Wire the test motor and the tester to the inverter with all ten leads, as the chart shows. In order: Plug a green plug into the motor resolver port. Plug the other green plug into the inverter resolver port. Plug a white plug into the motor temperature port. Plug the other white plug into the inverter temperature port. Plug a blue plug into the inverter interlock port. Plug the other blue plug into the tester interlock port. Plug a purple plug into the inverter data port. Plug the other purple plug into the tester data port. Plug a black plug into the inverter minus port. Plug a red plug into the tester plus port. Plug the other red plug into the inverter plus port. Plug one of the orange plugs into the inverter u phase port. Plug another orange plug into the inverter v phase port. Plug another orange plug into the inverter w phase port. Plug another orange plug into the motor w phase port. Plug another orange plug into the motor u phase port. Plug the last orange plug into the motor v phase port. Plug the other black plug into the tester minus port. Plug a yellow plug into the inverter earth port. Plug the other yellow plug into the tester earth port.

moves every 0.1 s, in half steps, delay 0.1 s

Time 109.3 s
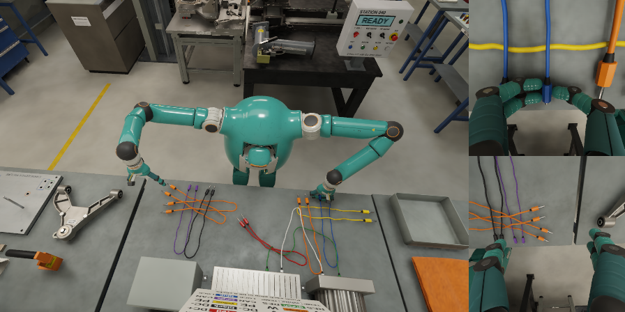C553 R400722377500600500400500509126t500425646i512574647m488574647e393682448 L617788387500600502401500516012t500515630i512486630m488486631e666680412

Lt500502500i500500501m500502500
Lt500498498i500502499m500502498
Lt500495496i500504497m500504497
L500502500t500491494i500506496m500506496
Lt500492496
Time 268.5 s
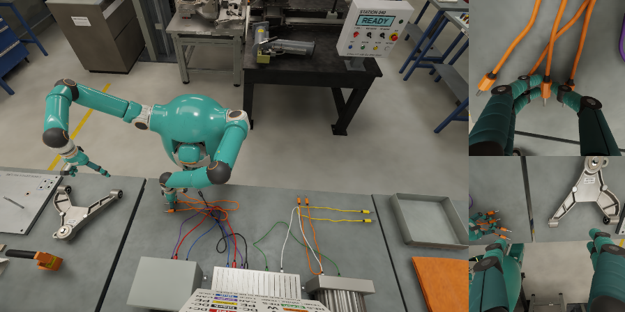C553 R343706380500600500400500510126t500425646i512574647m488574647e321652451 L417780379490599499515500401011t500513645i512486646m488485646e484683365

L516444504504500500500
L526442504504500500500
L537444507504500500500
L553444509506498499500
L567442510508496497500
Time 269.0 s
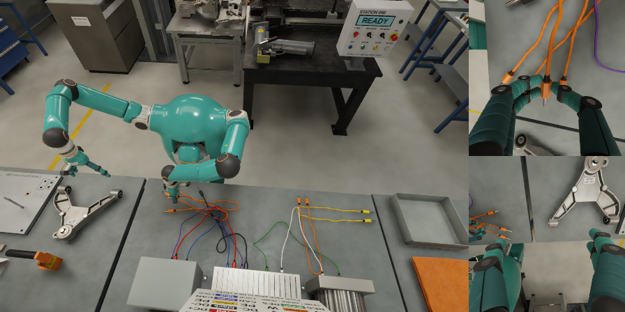C553 R343706380500600500400500510126t500425646i512574647m488574647e321652451 L424765381490599501515503401011t500513645i512486646m488485646e492673365

L579448509510492497500
L585456510510488497500
L589464510510486497500e592472522
L591470510510486497500
L591474510512486497500
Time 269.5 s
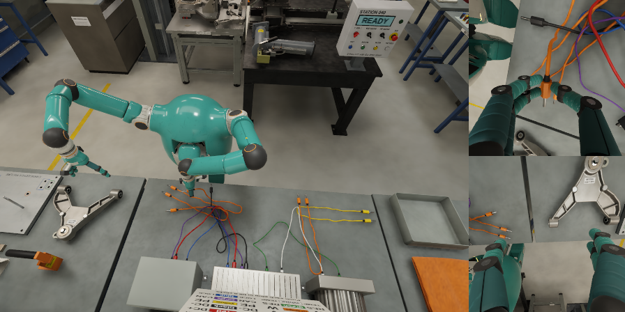C553 R343706380500600500400500510126t500425646i512574647m488574647e321652451 L446752384490599508525511404011t500513645i512486646m488485646e516664369

L593476509512484495500
L593474507512484495500
L593474505512486495500
L593474503511486493500
L593472503511486493500e581496567
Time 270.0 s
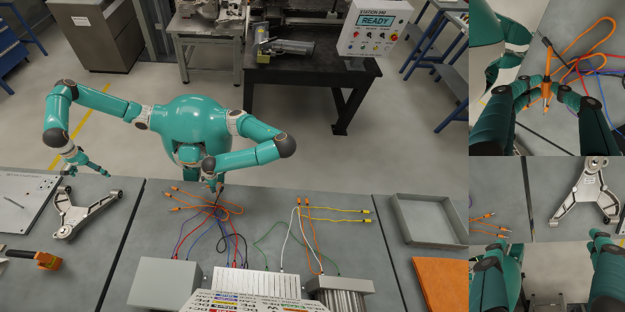C553 R343706380500600500400500510126t500425646i512574647m488574647e321652451 L472745386492598517539519410011t500513645i512486646m488485646e544662380

L591470502509486493500
L591468502506486495500
L590468500503486494500
L590468498501486494500
L590466496499486494500
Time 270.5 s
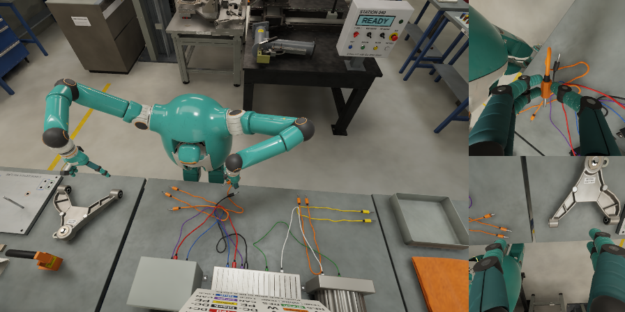C553 R343706380500600500400500510126t500425646i512574647m488574647e321651451 L497736387493597522552522417011t500513645i512486646m488485646e566663401

L590466496495486494500
L590466496493486495500
L590466494491486495500
L590464494492486497500
L590464496490486497500
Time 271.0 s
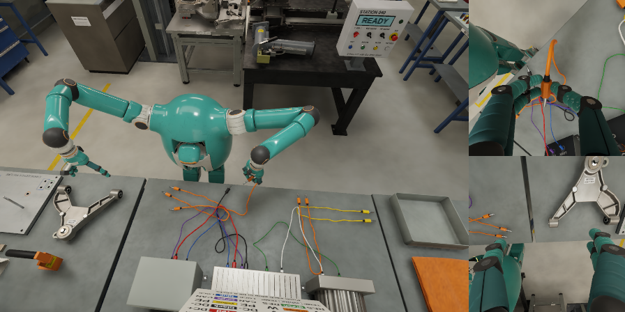C553 R343706380500600500400500510126t500425646i512574647m488574647e321651451 L522727386494599516563516424011t500513645i512486646m488485646e578669426

L588466496490488497500e516532569
L582468496490490497500
L562476496492496499500
L542486496494498499500
L520492498
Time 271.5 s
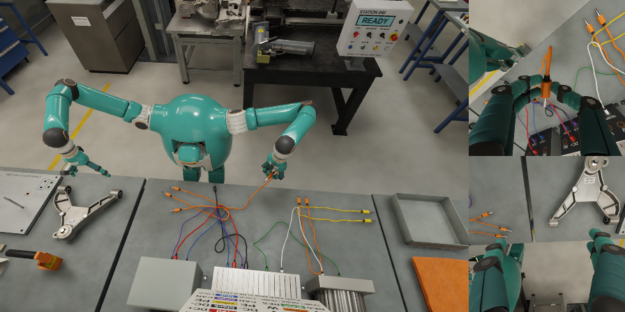C553 R343706380500600500400500510126t500425646i512574647m488574647e321651451 L543719385493600507570510429011t500513645i512486646m488485646e582677443

L506496499500500498500t500480490i500518492
hold
hold
hold
hold
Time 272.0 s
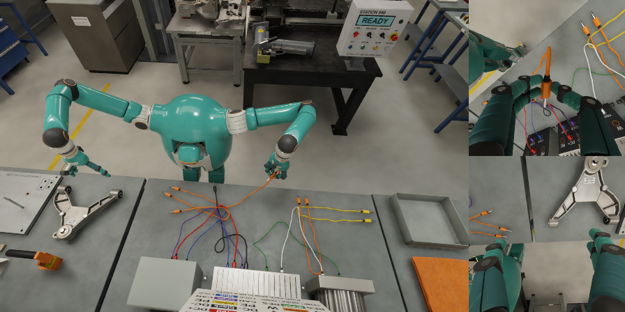C553 R343706380500600500400500510126t500425646i512574647m488574647e321651451 L544719384494600506570509429011t500513645i512486646m488485646e582678444

L497508484
L493516465500496500500
L486528439498486500500
L482538415494474501500
L478548396492466499500
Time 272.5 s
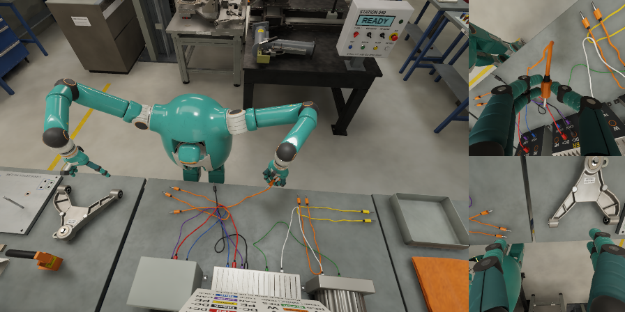C553 R343706380500600500400500510126t500425646i512574647m488574647e321651451 L542723375493600505575508434011t500513645i512486646m488485646e582675439

L475552386492462499500
L475554382490460499500
L477556380490460497500e463484405
L477558382490460497500e457488402
L479560383490462497500e451500404
